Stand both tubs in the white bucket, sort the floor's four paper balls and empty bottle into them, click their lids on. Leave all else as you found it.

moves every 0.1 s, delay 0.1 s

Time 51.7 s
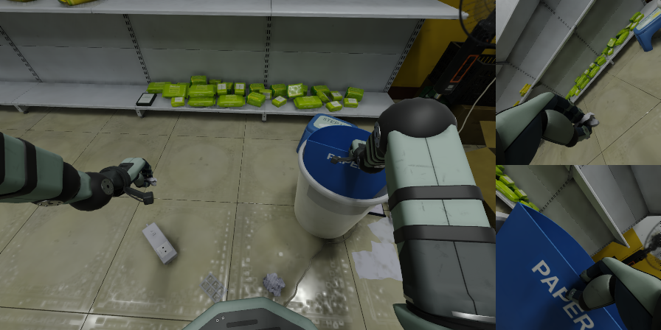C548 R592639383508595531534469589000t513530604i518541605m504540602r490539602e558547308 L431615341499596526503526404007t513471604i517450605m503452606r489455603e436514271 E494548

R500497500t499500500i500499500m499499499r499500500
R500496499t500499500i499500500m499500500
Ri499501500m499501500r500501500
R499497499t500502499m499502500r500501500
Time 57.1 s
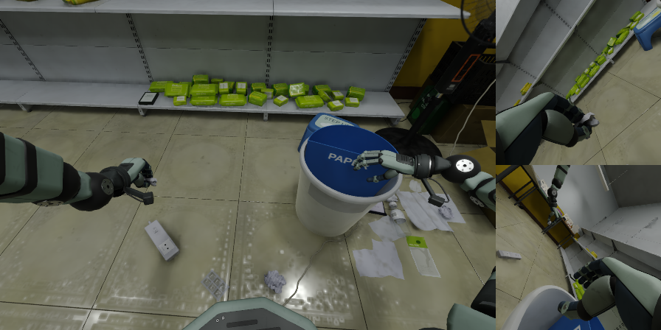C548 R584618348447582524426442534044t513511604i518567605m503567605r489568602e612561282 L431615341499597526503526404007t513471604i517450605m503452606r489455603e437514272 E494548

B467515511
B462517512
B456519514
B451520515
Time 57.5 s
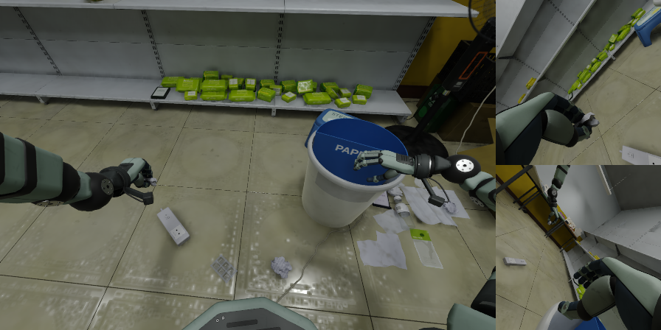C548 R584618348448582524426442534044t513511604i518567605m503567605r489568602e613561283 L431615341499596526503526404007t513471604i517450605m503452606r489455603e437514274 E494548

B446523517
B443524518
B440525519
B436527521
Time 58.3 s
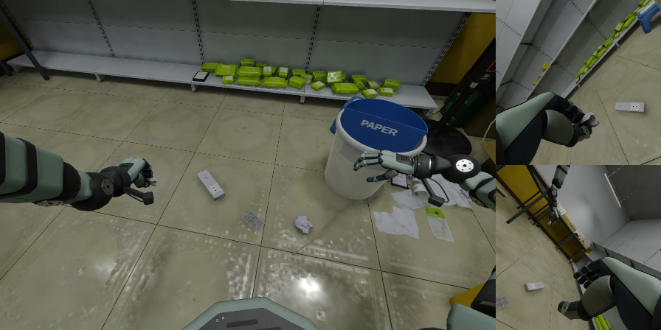C548 R584618348447582524426442534044t513511604i518567605m503567605r489568602e614561284 L431615341499596526503526404007t513471604i517450605m503452606r489455603e438514276 E494548

B434528521
B434528521
B437527520
B441525519
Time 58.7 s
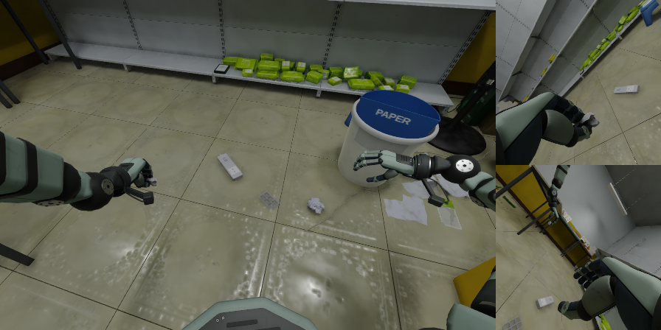C547 R584618349448582524426442534044t513511604i518567605m503567605r489568602e614561284 L431615341499596526503526404007t513471604i517450605m503452606r489455603e438514276 E494548

B445523518
B448522516
B453520515
B459518513
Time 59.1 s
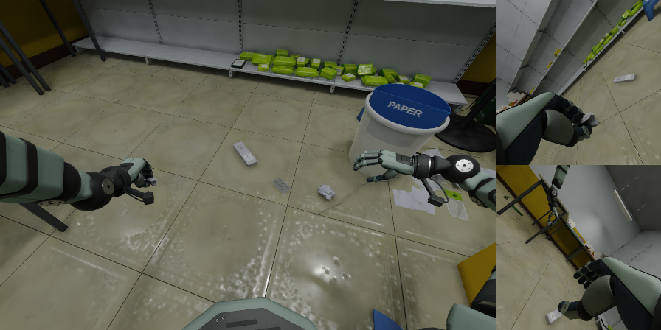C547 R584618349448582524426442534044t513511604i518567605m503567605r489568602e613561284 L431615341499596526503526404007t513471604i517450605m503452606r489455603e438514275 E494548

R500500500500499500500 B464516512
B470513509
B476510508
B482507505
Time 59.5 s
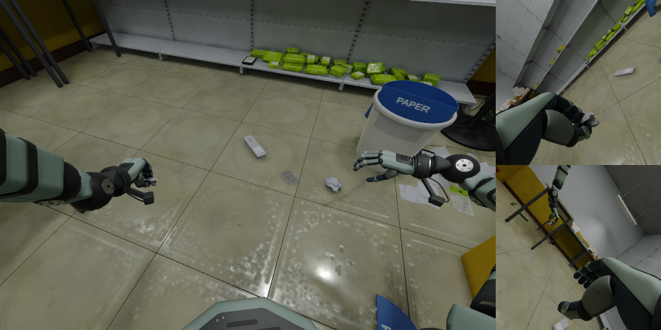C547 R584618349447582523425442534044t513511604i518567605m503567605r489568602e613562283 L431615341499596526503526404007t513471604i517450605m503452606r489455603e437514274 E494548

B489504503
hold
B495498499
B489494496
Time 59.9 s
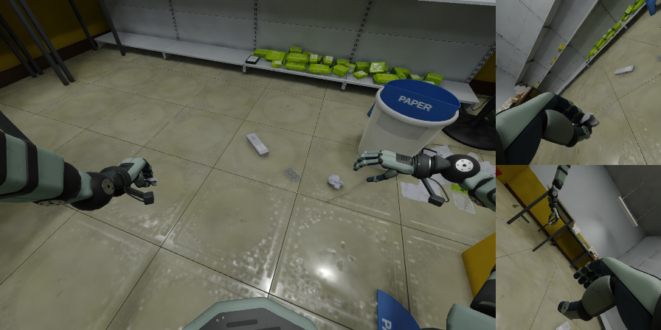C548 R584618349447582523426442534044t513511604i518567605m503567605r489568602e612562282 L431615341499596526503526404007t513471604i517450605m503452606r489455603e436514272 E494548

B480489493
B471484490
B463481487
B457478485
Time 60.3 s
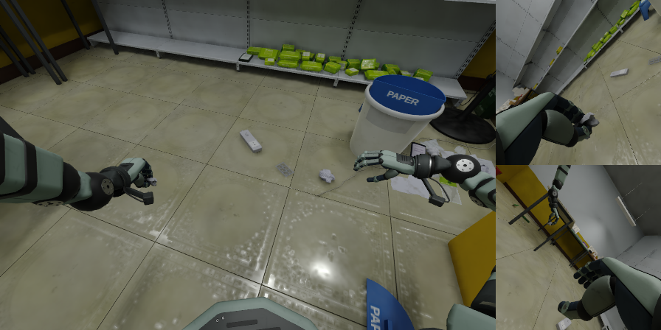C548 R584618348447582523426442534044t513511604i518567605m503567605r489568602e611562283 L431615341499596526502526404007t513471604i517450605m503452606r489455603e435514273 E494548

B452475483
B447472481
B443470479
B439468478
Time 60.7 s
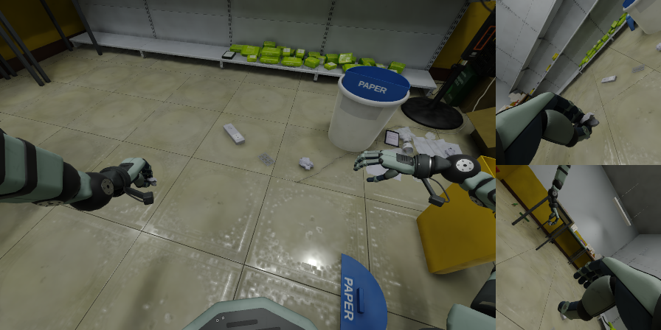C548 R584618348447582523426442534044t513511604i518567605m503567605r489568602e610562285 L431615341499597526503526404007t513471604i517450605m503452606r489455603e434514273 E494548

B438468478
B438468478
B438468478
B441469479
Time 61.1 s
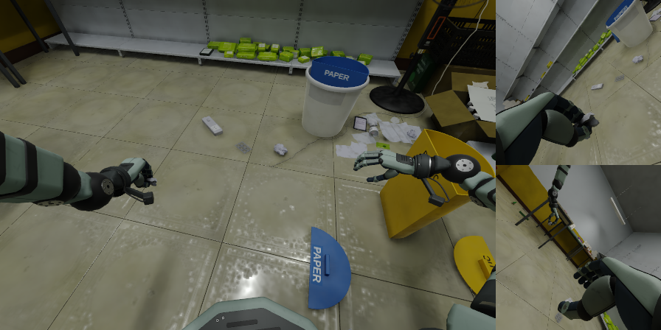C547 R584618349447582524426442533044t513511604i518567605m503567605r489568602e609562286 L431615341499596526502526404007t513471604i517450605m503452606r489455603e434514274 E494548

B442470480
B447472481
B452475483
B458477485
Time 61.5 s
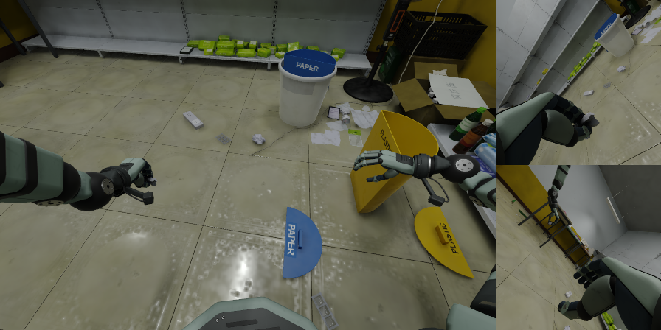C547 R584618349447582524426442533044t513511604i518567605m503567605r489568602e610562285 L431615341499596526503526404007t513471604i517450605m503452606r489455603e434514274 E494548

B464481487
B472485490
B480489493
B488493496
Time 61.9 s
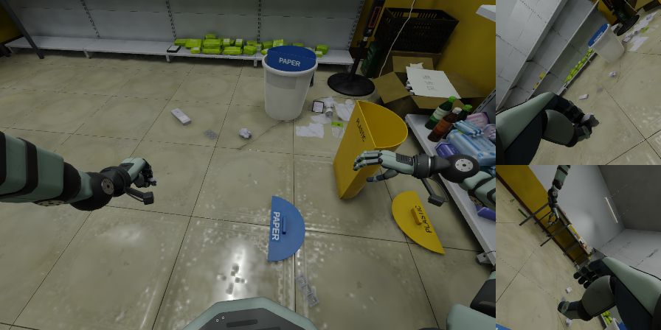C547 R584618349447582524426442534044t513511604i518567605m503567605r489568602e611562283 L431615341499596526503526404007t513471604i517450605m503452606r489455603e435514273 E494548

hold
B497495503
B493488509
B487479515
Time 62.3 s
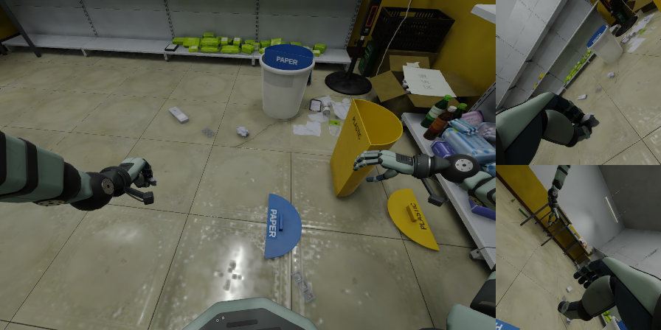C548 R584618348448582523425443534044t513511604i518567605m503567605r489568602e612562281 L431616341499597526503526403007t513471604i517450605m503452606r489455603e436514272 E494548

B482471519
B478463524
B475457529
B473452532
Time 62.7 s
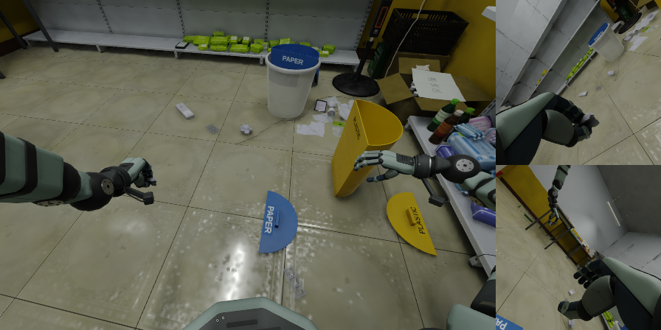C548 R584618348447582524426442534044t513511604i518567605m503567605r489568602e611562281 L431615341499596526502526404007t513471604i517450605m503452606r489455603e435514273 E494548

B469447535
B467443537
B466440540
B466439541
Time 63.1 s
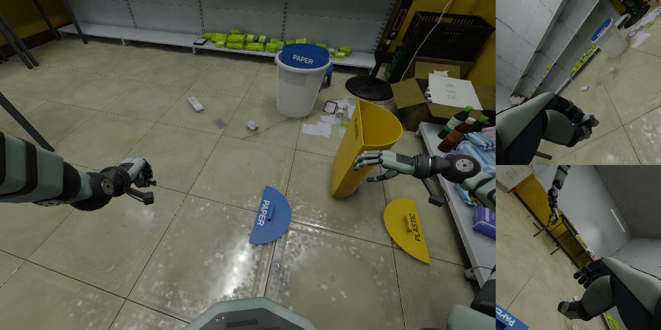C548 R584618349447582524425442534044t513511604i518567605m503567605r489568602e610562281 L431615341499596526503526404007t513471604i517450605m503452606r489455603e434514274 E494548

B466439541
B466440540
B467443538
B469446536
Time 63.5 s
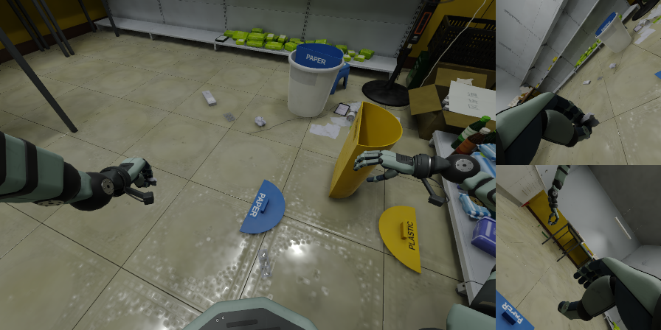C548 R584618349447582523426442534044t513511604i518567605m503567605r489568602e610562282 L431615341499596526502526404007t513471604i517450605m503452606r489455603e434514274 E494548

B471450533
B474456529
B478463525
B482469521
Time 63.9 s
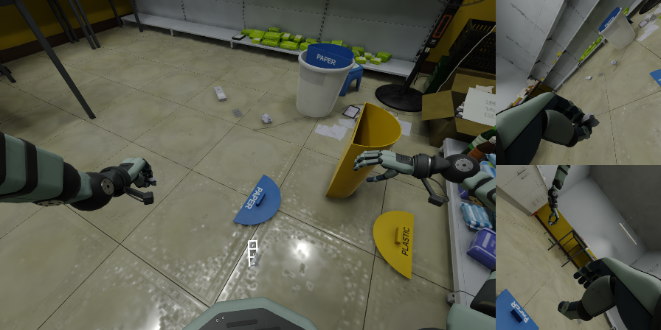C547 R584618349447582523426442534044t513511604i518567605m503567605r489568602e610562282 L431615341499596526503526404007t513471604i517450605m503452606r489455603e434514274 E494548

B486477516
B491485510
B496493505
B502495502
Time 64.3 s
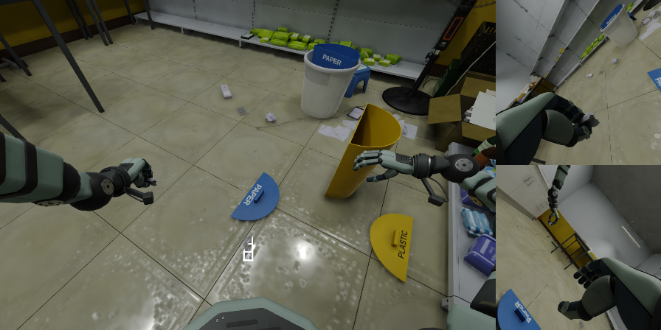C547 R584618349447582524426442534044t513511604i518567605m503567605r489568602e611562282 L431615341499596526503526404007t513471604i517450605m503452606r489455603e435514272 E494548

B507489502
B513479504
B518469506
B523460508
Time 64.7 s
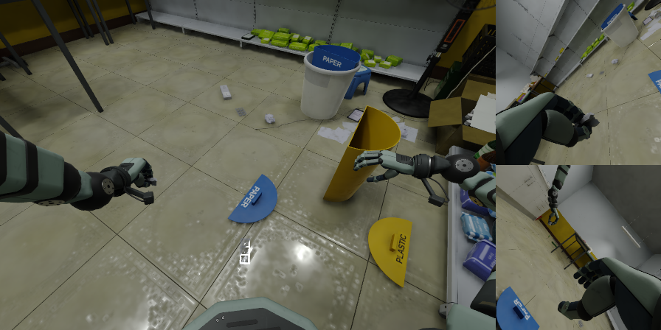C547 R584618349447582524425442534044t513511604i518567605m503567605r489568602e611562281 L431615341499596526503526404007t513471604i517450605m503452606r489455603e435514271 E494548

B528453509
B531449510
B533446511
B534444512
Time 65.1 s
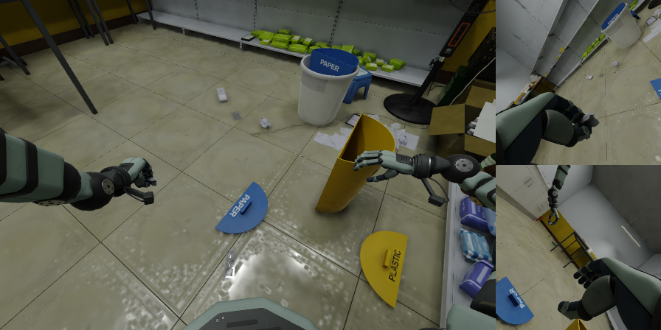C548 R584618349447582523426442534044t513511604i518567605m503567605r489568602e610562279 L431615341499596526503526404007t513471604i517450605m503452606r489455603e434514270 E494548

B534443512
B533444511
B532447511
B529453510
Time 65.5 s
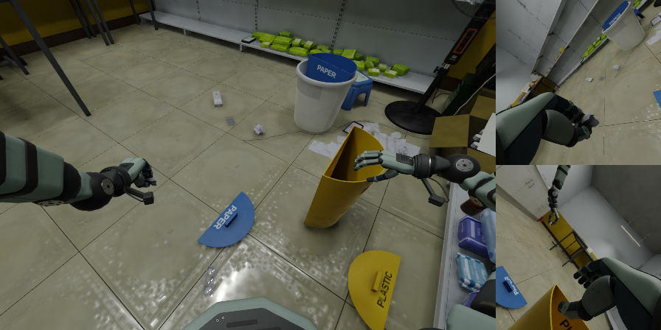C548 R584619348447582523426442534044t513511604i518567605m503567605r489568602e609562279 L431615341499596526502526404007t513471604i517450605m503452606r489455603e434514270 E494548

B525459508
B520467506
B514475505
B508485503
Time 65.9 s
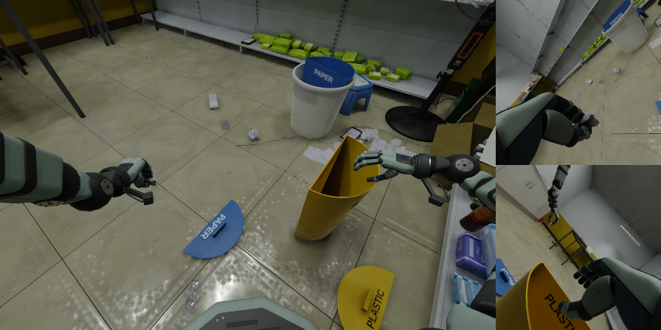C548 R584619348447582523426442534044t513511604i518567605m503567605r489568602e610562280 L431615341499596526503526404007t513471604i517450605m503452606r489455603e434514270 E494548

B503494501
hold
hold
hold
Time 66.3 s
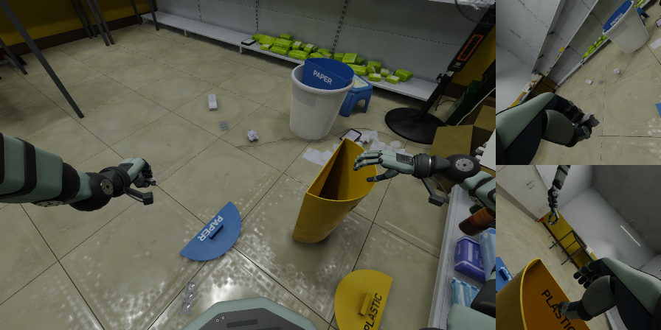C548 R584618349447582524425442533044t513511604i518567605m503567605r489568602e612562282 L431615341499596526503526404007t513471604i517450605m503452606r489455603e436514272 E494548

hold
hold
R501498499
R512494501500502500500e506505492
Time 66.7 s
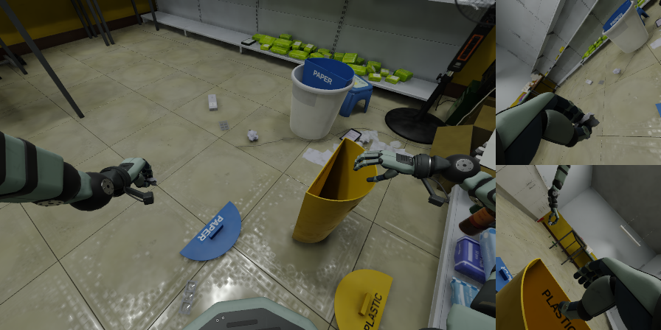C548 R584618349447582523426442534044t513511604i518567605m503567605r489568602e612562281 L431615341499596526503526404007t513471604i517450605m503452606r489455603e436514272 E494548

R524490503500505500500e511508484
R531492504500506500500e513515481
R531496504500506499500
R524507503500505499500
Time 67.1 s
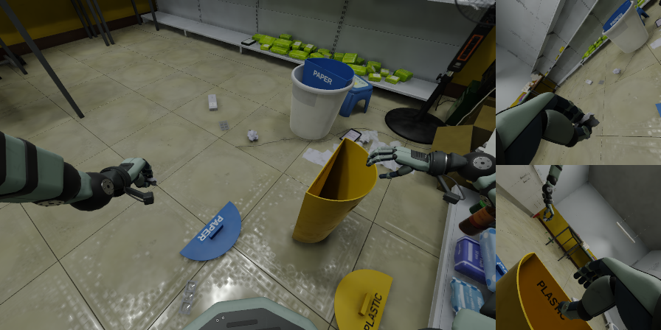C548 R594616350449582527428442538044t513511604i518567605m503567605r489568602e616565276 L431615341499596526502526404007t513471604i517450605m503452606r489455603e436514272 E494548

R515517502
R508521500500501500500
R502517499
R499509499
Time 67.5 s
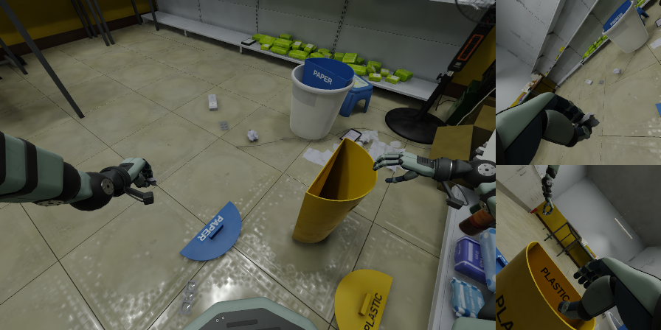C548 R601623351450582528429443541044t513511604i518567605m503567605r489568602e618574274 L431615341499596526502526404007t513471604i517450605m503452606r489455603e436514272 E494548

hold
hold
hold
R498509502t500504500i500496500m500496500r500496500
R497520504t500505500i500495500m500495500r500495500
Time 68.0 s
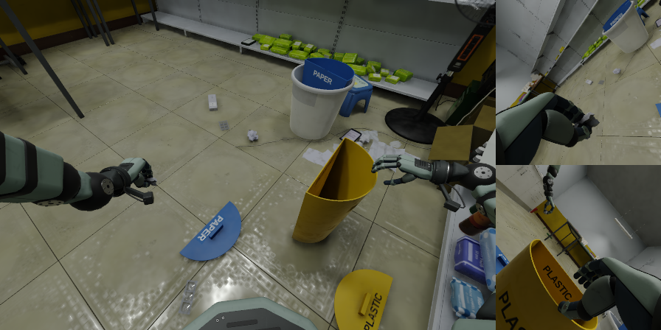C548 R601624351450582528429443541044t513511604i518567605m503567605r489568602e618576274 L431615341499596526503526404007t513471604i517450605m503452606r489455603e436514272 E494548

R498525502t500505500i500495500m500495500r500495500
R498522500t500505500i500495500m500495500r500495500
R499519499i500494500m500495500r500494500
R499516499t500504500i500494500m500495500r500494500
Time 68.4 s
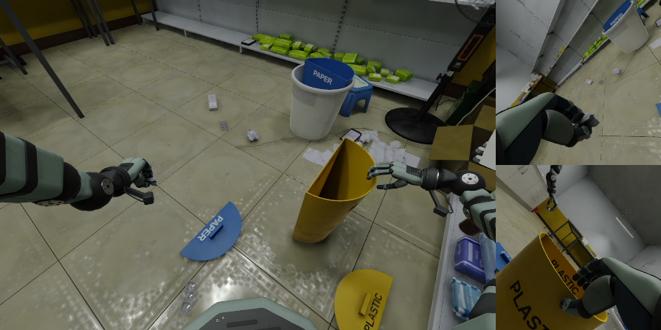C548 R600634352450582528429443541033t513516604i518562606m503562605r489563602e616583275 L431615341499596526503526404007t513471604i517450605m503452606r489455603e436514272 E494548

R499509499t500504500i500494500m500495500r500494500
Rt500504500i500494500m500495500r500494500
Rt500504500i500494500m500495500r500494500
Rt499504500i500494500m500495500r500494500
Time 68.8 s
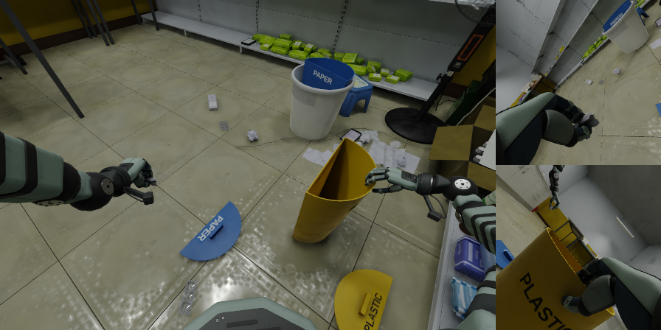C548 R600639352450582528429443541022t513520604i518554606m503556605r489555602e615587276 L431615341499596526503526404007t513471604i517450605m503452606r489455603e436514272 E494548

Rt499504500i500494500m500495500r500494500
Rt500505500i500494500m500495500r500494500
Rt500505500i500493500m500495500r500494500
Rt500505500m500495500r500494499
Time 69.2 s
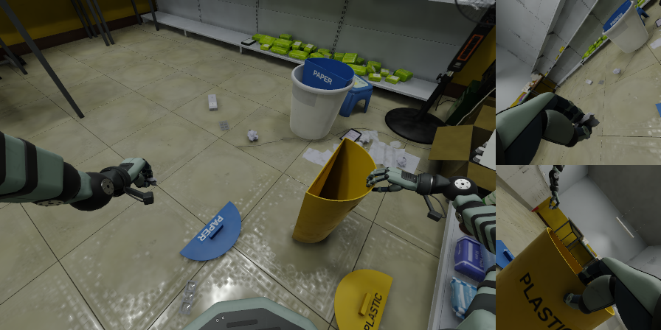C548 R600638352451582529429443541010t512525605i518547606m503549605r489548603e615587276 L431615341499596526503526404007t513471604i517450605m503452606r489455603e436514272 E494548

Rt500501500i500498499m500494500
Rt501508498i499493498m501498499r500496500
Rt502522491i499485494m501496497r500496500
Rt504533483i498479490m501494495r501495498
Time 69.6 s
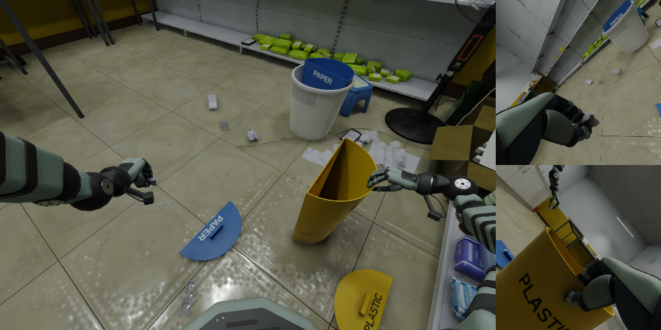C548 R600638352451582528429443541005t513527605i518545606m503543605r489543602e616587276 L431615341499596526503526404007t513471604i517450605m503452606r489455603e436514272 E494548

Rt505536480i497476487m500493495r502493497
R499498499501500501500i495480489m500494497r502492496
R498498499i497482491
R498498499i498483491
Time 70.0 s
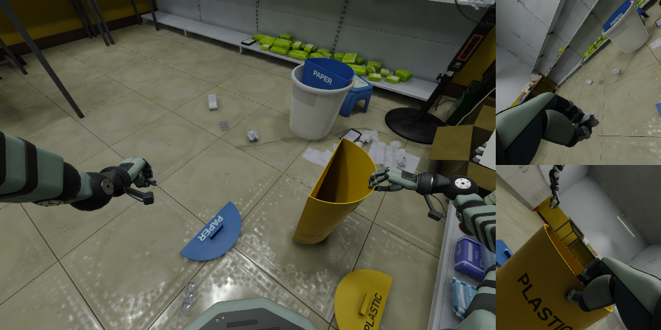C548 R600639352451583528429444541000t513529604i518541605m503542603r490542603e615587276 L431615341499596526503526404007t513471604i517450605m503452606r489455603e436514272 E494548

hold
R498496499
R498486499
R498473499
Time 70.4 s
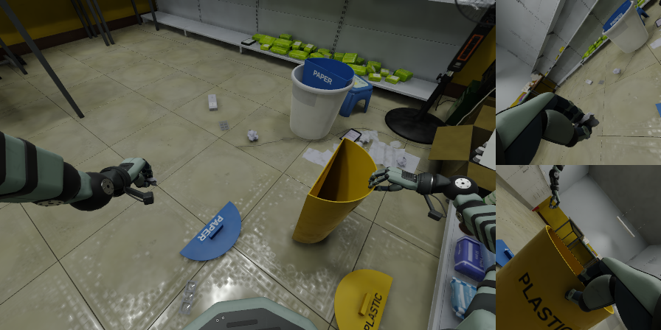C548 R600639352451583528428444541000t513529604i518541605m503541603r489541603e615587276 L431615341499596526503526404007t513471604i517450605m503452606r489455603e436514272 E494548

R499458499
R499450498
R498448498
R498449499
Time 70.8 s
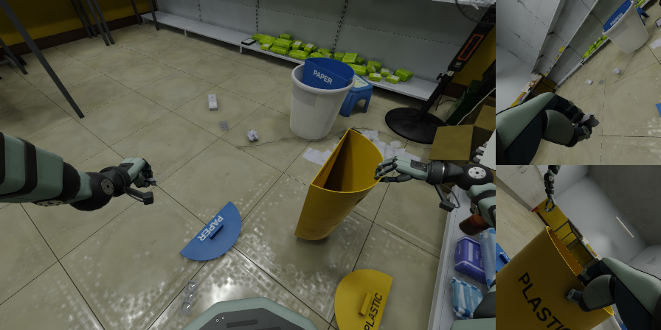C548 R600625352451583528428444542000t513529604i518541605m503541603r489541603e617576275 L431615341499596526503526404007t513471604i517450605m503452606r489455603e436514271 E494548

R498455499
R499461498
R499475498t504534481r502492495
R498489498
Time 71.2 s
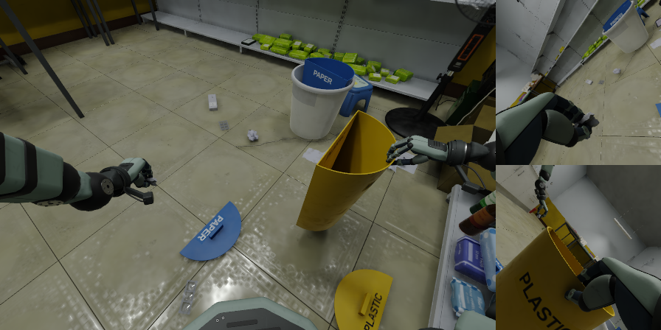C548 R600607352451583528429444541000t513529604i518541605m503541603r489541603e617565273 L431615341499596526503526404007t513471604i517450605m503452606r489455603e436514271 E494548

hold
hold
R499497498502500502500t503534481i498483491r501494496
hold
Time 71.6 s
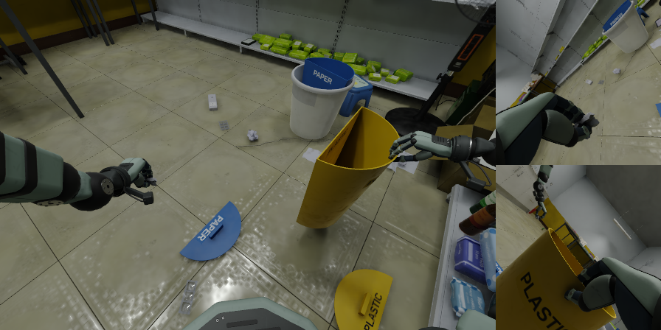C548 R600605352451582528429443541000t513529604i518541605m503541603r490540602e617564273 L431615341499596526503526404007t513471604i517450605m503452606r489455603e436514271 E494548

R499491499
R498480500502502501500
R497470503502505501500
R497465508501511501500
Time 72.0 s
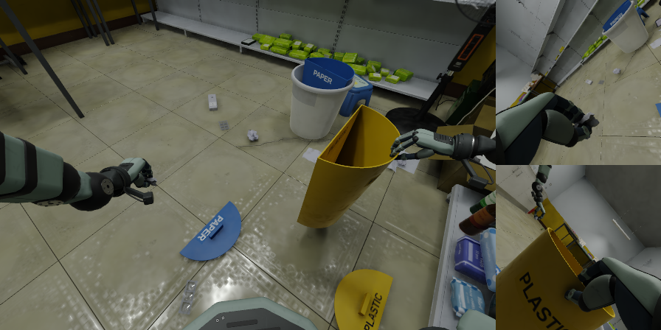C548 R600602353451582529429443542000t513529604i518542605m503541603r490541602e617562273 L431615341499596526502526404007t513471604i517450605m503452606r489455603e436514271 E494548

R498464511501515501500
R499462513502518501500
R499461514502519501500
R499460514501520501500
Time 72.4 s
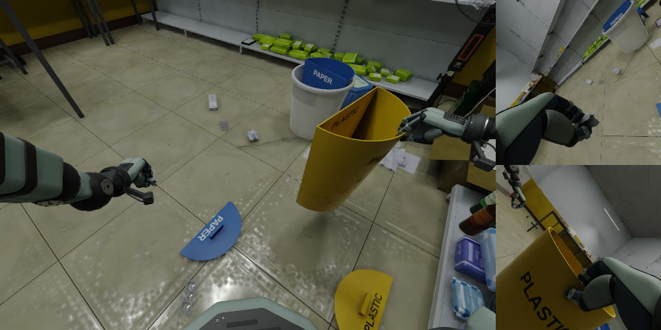C548 R600588358457582538439443555000t513529604i518541605m503541603r490541602e612545271 L431615341499596526503526404007t513471604i517450605m503452606r489455603e436514271 E494548

R499460515501520501500e480462489
R499460515502519501500t503534481i498484492m501494496e479467490
R499461515502519501500e476470492
R499461515502519500500
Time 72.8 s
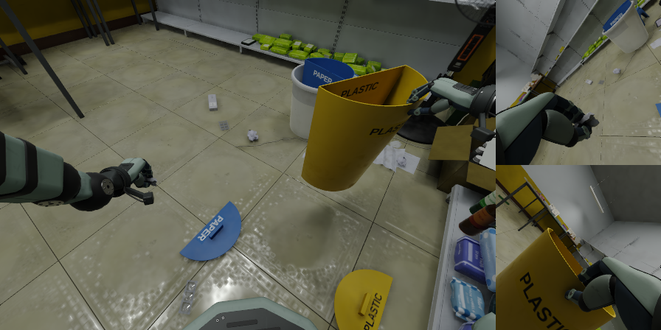C548 R600572365470582548457443570000t513529604i518542605m503541603r490541602e603528267 L431615341499596526503526404007t513471604i517450605m503452606r489455603e436514272 E494548

R498460515502519500500
R498459515502519500500
R497460515502519500500
R497460515502519500500
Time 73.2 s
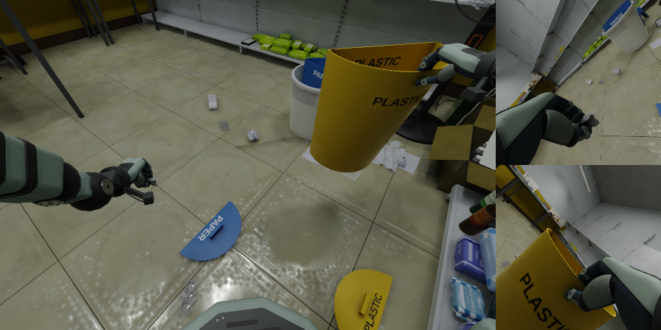C548 R600557372485583554478444580000t513529604i518542605m504541603r490541602e590516265 L431615341499596526503526404007t513471604i517450605m503452606r489455603e436514271 E494548

R497461515502518500500
R498463514502517500500
R498467512502516500500
R498471511502514500500
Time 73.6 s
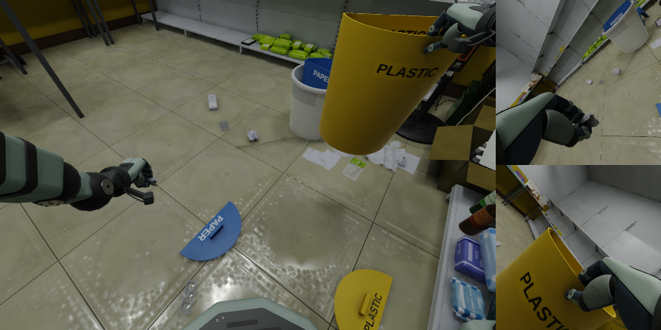C548 R600542379499583556500444583000t513529604i518542605m504541603r490541602e577510266 L431615341499596526503526404007t513471604i517450605m503452606r489455603e436514271 E494548

R498475509502512500500
R498478507502510499500
R498483505502507499500
R499490502
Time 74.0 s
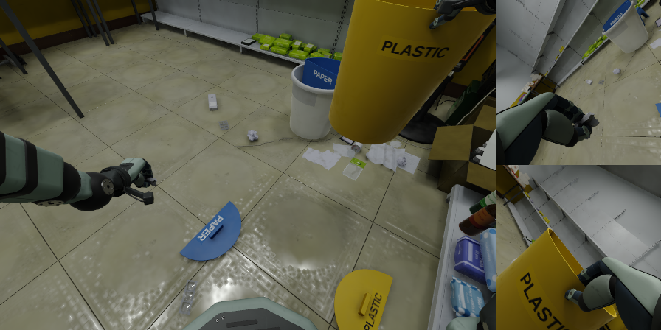C548 R600532384510583555515444582000t513529604i518542605m504541603r490541602e569508270 L431615341499596526503526404007t513471604i517450605m503452606r489455603e436514271 E494548

R500495499502501499500
hold
R499497498502500498500
hold
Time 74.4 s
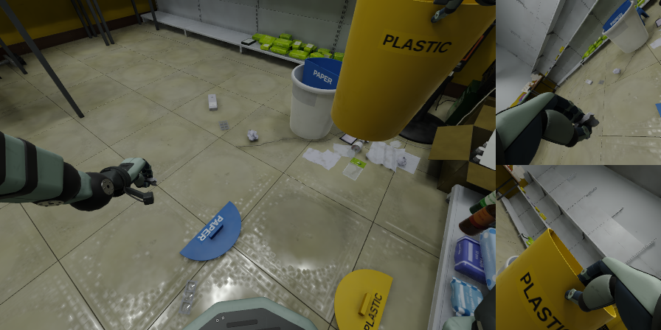C548 R600531385512583555518444581000t513529604i518542605m504541603r490541602e567508270 L431615341499596526503526404007t513471604i517450605m503452606r489455603e436514271 E494548

Ri498485493
hold
hold
R500496499
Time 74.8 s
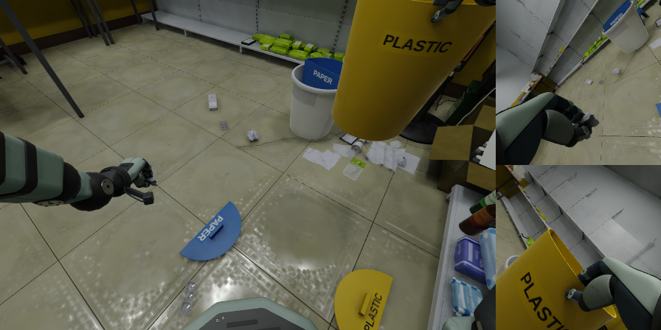C548 R600531385512583555517444581000t513529604i518542605m504541603r490541602e567508270 L431615341499596526503526404007t513471604i517450605m503452606r489455603e436514271 E494548

R500496498502500499500
hold
hold
R499497499
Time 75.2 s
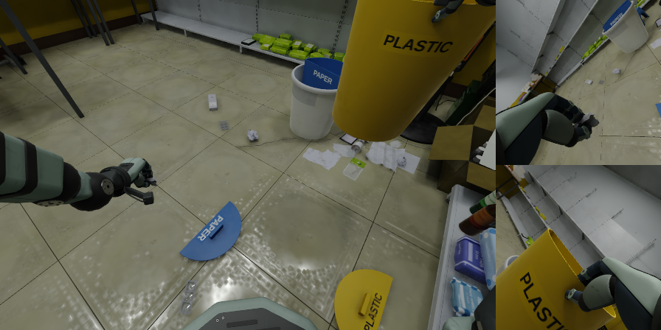C548 R600531384512583555517444581000t513529604i518543605m504541603r490541602e567508270 L431615341499596526503526404007t513471604i517450605m503452606r489455603e436514271 E494548

hold
B498504500
B495513499
B492524497
